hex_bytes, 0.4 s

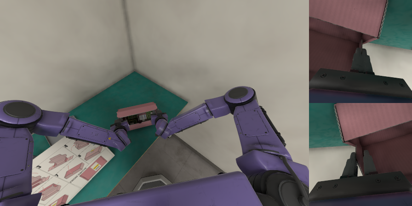R 8 621 419, -20 49 85, -98 -9 -18, 20. L -217 619 360, -27 48 84, -93 8 -35, 2. Base. Head -9 52. Camera 1535, 0 78 62, 100 0 0

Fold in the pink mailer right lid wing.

7F5756620800800800CA1800800800800800800FFF800800800800800
